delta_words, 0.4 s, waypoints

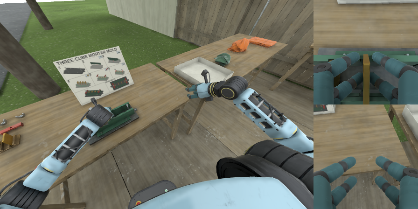R 195 386 446, -37 64 67, 87 0 49, 30, tips 19 -23 131, 19 23 132, -19 23 131, -19 -23 131. L -302 485 350, -40 74 54, 81 1 59, 19, tips 19 18 131, 19 -17 131, -19 -9 128, -19 10 129. Base. Camera 562, 0 75 67, 100 0 0

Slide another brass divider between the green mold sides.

R right 0 open 1i500501500m500501500r500499500 L left 13 up 60 near 6 tipnear 2 cw 1 tipright 2 open 1t500499500i500500500m500511495r500488494 B500500500
